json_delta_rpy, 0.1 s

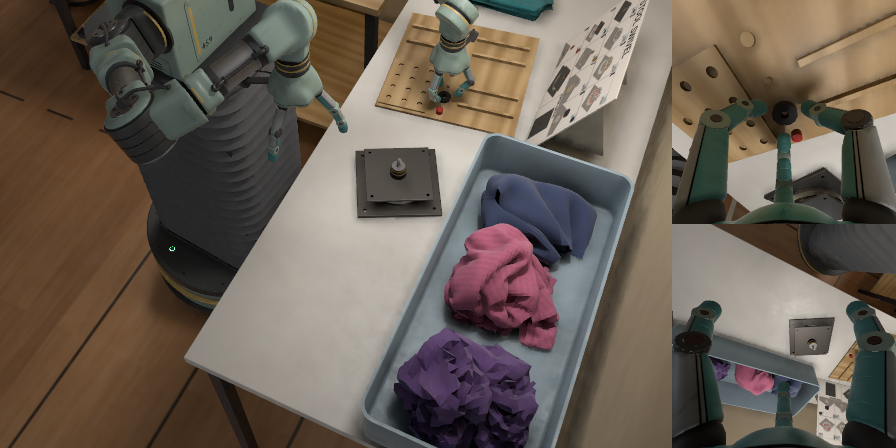R 443 -181 1117, 0 0 -100, 0 100 0, 142, tips 0 -82 147, 71 41 147, -71 41 147. L 526 310 819, 0 0 -100, 94 34 0, 45, tips 0 30 146, 26 -15 147, -26 -15 146. Base. Camera 987 -871 2110, -31 46 -83, 84 54 -2

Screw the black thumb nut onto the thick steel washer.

{"left": {"position": {"x": 0.0, "y": -1.3, "z": 0.5}}}
